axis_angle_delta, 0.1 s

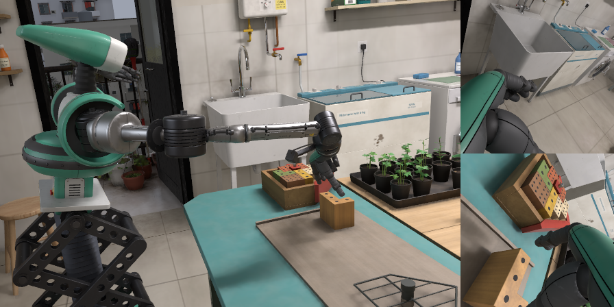R 611 -478 900, 36 -6 -93, 18 98 0, 96, tips 15 -12 123, 24 102 126, 7 107 126, -10 41 66, -22 39 60. L 323 485 1175, 76 -47 -45, -50 -87 7, 96, tips 15 12 123, 21 -106 124, 4 -106 125, -13 -107 122, -28 -104 102. Base. Camera -53 -1352 1324, 38 88 -28, 90 -42 -8

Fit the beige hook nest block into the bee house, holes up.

right position: 0.0 0.0 -1.0; thumb: 0.0 0.0 0.1; index: 0.0 0.4 -0.1; middle: 0.0 0.0 0.0; little: 0.0 0.0 0.0
base: 0.0 0.0 0.0
